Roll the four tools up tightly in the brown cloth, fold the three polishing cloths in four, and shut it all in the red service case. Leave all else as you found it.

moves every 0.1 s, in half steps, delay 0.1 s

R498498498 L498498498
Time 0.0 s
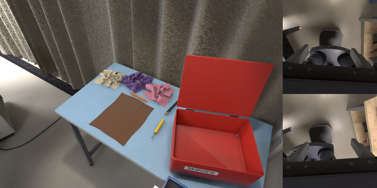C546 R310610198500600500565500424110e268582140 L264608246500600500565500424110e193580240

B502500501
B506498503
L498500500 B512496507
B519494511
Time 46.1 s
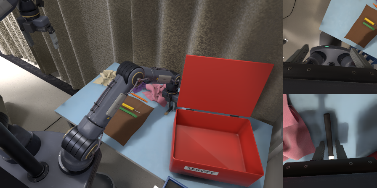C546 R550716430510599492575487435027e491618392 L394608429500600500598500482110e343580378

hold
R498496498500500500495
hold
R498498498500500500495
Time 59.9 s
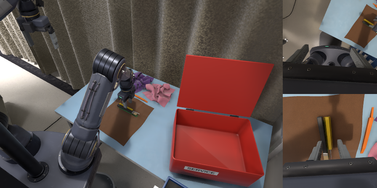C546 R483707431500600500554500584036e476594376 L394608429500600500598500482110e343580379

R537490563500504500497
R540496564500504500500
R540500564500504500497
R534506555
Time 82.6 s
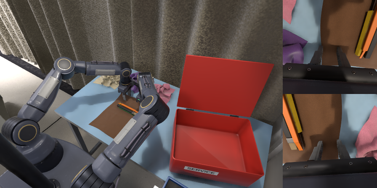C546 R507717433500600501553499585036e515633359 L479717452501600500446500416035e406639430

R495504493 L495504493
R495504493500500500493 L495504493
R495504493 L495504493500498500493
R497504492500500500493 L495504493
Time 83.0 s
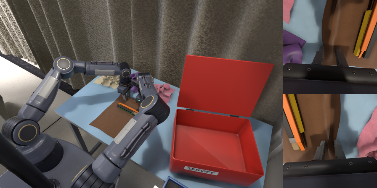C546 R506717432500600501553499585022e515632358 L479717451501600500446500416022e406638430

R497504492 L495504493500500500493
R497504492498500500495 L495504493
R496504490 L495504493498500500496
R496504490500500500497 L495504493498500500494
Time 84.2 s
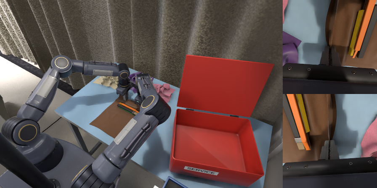C546 R505717430500600501553499585002e515630357 L477717449500600500447501415005e404636430

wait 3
R499502496500500500500 L495502497
R499500496502500500500 L495500497500500498500
R499494494504500501500 L495494495499500496500
R499488494507502503500 L495488493501500494500
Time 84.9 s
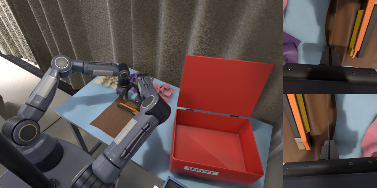C546 R505717430500600501553499585002e515630357 L477717449501600500447501415005e403636430

R499482494509502503500 L492482491503500491500
R497480494508500501500 L492480491503500491500
R497478494510500498500 L492478491505500491500
R497480492512500498500 L492480489507500491500
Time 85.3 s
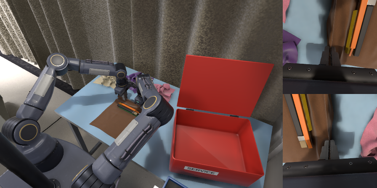C546 R504714429499600506554495584002e517627353 L476714447506600501447505416004e399633430

R496482489511500496500 L492482487508500490500
R494484487511500494500 L490484488511500492500
R491486485513500494500 L490484488511500492500
R491484485513500492500 L489484486513500492500
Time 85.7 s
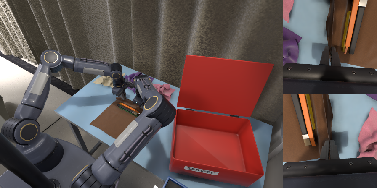C546 R503710427502599515553486583002e518620347 L474710445513599508447514416004e392626429

R491484485513500492500 L489486486513500492500
R493486485513500492500 L488488488513500494500
R493490483512500490500 L488490488513500492500
R493492483514500489500 L489490486515500491497
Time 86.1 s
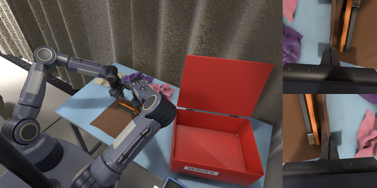C546 R501708425507597525552475582002e516614343 L473707442519597517448524418002e389620426

R491494483514500489500 L487494486517498491500
R493496483514500489500 L487496486517498491500
R493498483516500489500 L487498486517500491500
R493500481516500489500 L487500486517500491500
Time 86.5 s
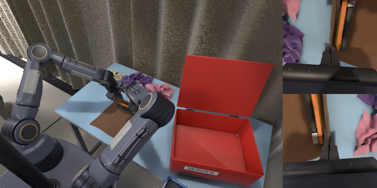C546 R500707422514593535550463579002e513608339 L471706439526593527451537421002e387614423

R493500481516500489500 L487502486517500491500e496484489
R493500483514500489500 L487500486517500491500
R493504483514502487500 L487504486517498491500
R493506483514502487500 L487506486517498491500
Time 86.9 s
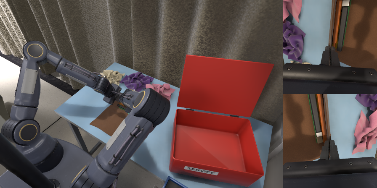C546 R498707419520587545547451574002e508603338 L469707436532587537453549426002e386611420

R493508483514500489500 L488508488515498491500
R493508485515500491500 L490508488515500491500
R496510487513502492500 L490510490515500493500
R496508489511502492500 L490508492513500494500
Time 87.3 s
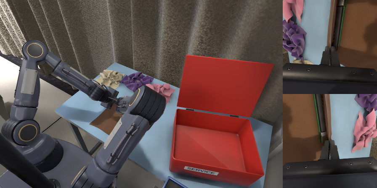C546 R496709416525581553543441568002e507603339 L467709433538581545457559431002e387611420

R496504490509500494500 L493506493509498494500
R497502494507500495500 L495502495506498497500
hold
R502500498 L498500500
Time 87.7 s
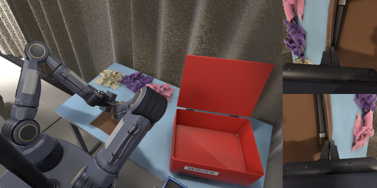C546 R495710415528577558541436565002e508605340 L467710432540577550459564434002e388612421

hold
hold
hold
R501498496 L496500499502500500500
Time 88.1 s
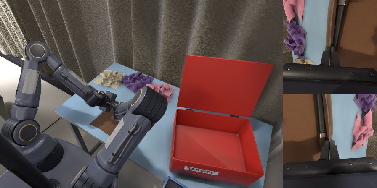C546 R495710415528577558541436565002e508605340 L467710432540577550459564434002e388612421

L495500497
R499498494 L495500495
R499498494 L495498497502498502500
hold
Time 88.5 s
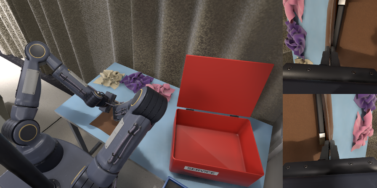C546 R495710414528577558541436565002e508604340 L466710431541577550459564435002e388612421

hold
R502498498
hold
hold
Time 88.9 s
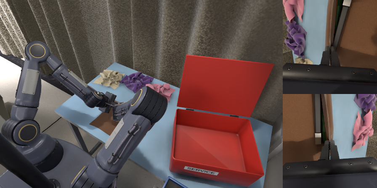C546 R494710414528577558541436565002e508604340 L466710431540577550459564435002e388612421

hold
R502498498500502500513 L498500500502500500513
hold
hold
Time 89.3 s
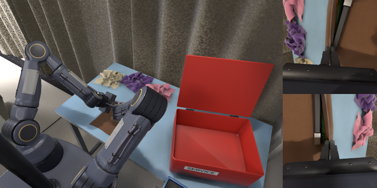C546 R494709414528577558542436565002e508604340 L466710431540576551459564436002e388612421

hold
hold
hold
R500500500500500498515 L500498498500500500515
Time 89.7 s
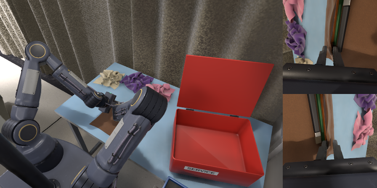C546 R495709414528577557542436565015e508604340 L466710431540576551459565436015e388612421

hold
hold
R498498498
hold
